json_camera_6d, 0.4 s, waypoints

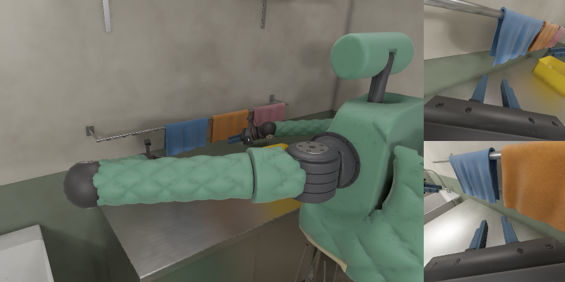R 98 -4 1683, -92 25 31, 17 -44 88, 30. L -241 82 1476, 15 -5 99, 99 9 -14, 30. Base. Camera 948, 3 -92 -40
{"right": {"position": [0.098, -0.004, 1.683], "rotation": [-0.355, -0.861, -0.365, 0.174, -0.445, 0.879], "gripper": 0.030}, "left": {"position": [-0.241, 0.082, 1.476], "rotation": [0.087, -0.994, -0.063, 0.986, 0.095, -0.140], "gripper": 0.030}, "base": [0.000, 0.000, 0.000]}

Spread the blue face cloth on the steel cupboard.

{"right": {"position": [0.079, -0.005, 1.684], "rotation": [-0.307, -0.905, -0.294, 0.267, -0.378, 0.886], "gripper": 0.030}, "left": {"position": [-0.242, 0.082, 1.475], "rotation": [0.085, -0.994, -0.064, 0.986, 0.093, -0.141], "gripper": 0.030}, "base": [0.000, 0.000, 0.000]}
